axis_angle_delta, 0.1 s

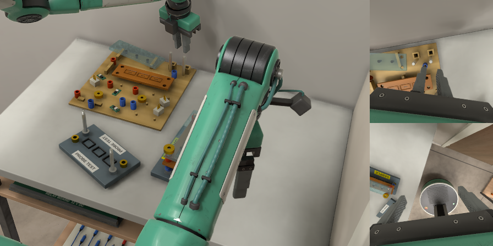R 578 11 301, 0 0 -100, 0 -100 0, 110. L 595 630 124, 13 12 -98, 65 -76 -1, 21. Base. Camera 384 -530 917, 14 72 -68, 99 -15 5

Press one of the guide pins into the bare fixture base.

right position: 0.0 0.0 0.0
left position: 0.8 1.1 -1.7; rotation: 0.30 -0.35 0.89 3.7
base: 0.0 0.0 0.0
